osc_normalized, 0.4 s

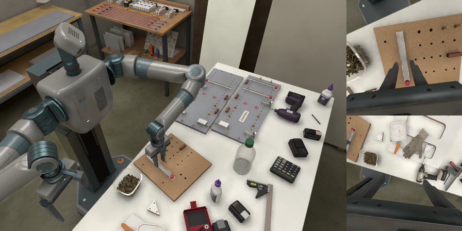R 425 -399 1165, 0 0 -100, 18 -98 0, 122. L 462 46 865, 0 0 -100, 21 98 0, 38. Base. Camera 939 -532 1971, -39 59 -71, 84 54 -2

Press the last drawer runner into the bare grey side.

[0.000, 0.000, 0.000, 0.000, 0.000, 0.000, -0.90, -0.001, 0.000, -0.145, 0.000, 0.000, 0.000, 0.41, 0.000, 0.000, 0.000]
